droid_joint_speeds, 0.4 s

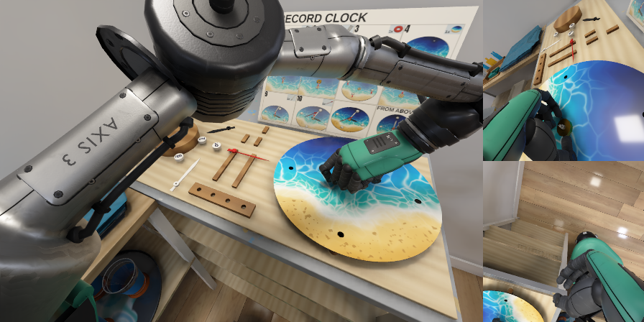R joints 127 124 -93 132 -66 91 -51, 338 -346 117, 40 82 -40, -17 -37 -92, 14, tips 15 32 125, 21 62 126, 4 62 126, -12 61 122, -28 64 109. L joints 124 -13 -119 62 120 -108 172, 489 -44 34, 0 0 -100, 30 -95 0, 20, tips 17 -22 107, 17 -71 107, 6 -44 74, -10 -40 66, -22 -39 60. Torso joints 149. Base. Head 23 32. Camera 191 35 368, 62 33 -71, 38 -92 -10

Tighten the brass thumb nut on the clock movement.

[0.00, 0.00, 0.00, 0.00, 0.00, 0.00, 0.00, 0.85, 0.000, 0.000, 0.000, 0.000, 0.000, 0.000, 0.000, 0.000, 0.000, 0.000, 0.000, 0.000, 0.000, 0.000, 0.000, 0.00, 0.00, 0.00, 0.00, 0.00, 0.00, 0.00, 0.87, -0.001, -0.002, 0.000, 0.001, 0.016, 0.001, 0.000, 0.000, 0.000, 0.000, 0.000, 0.000, 0.000, 0.000, 0.000, 0.000, 0.000, 0.000, 0.000, 0.00, 0.00]
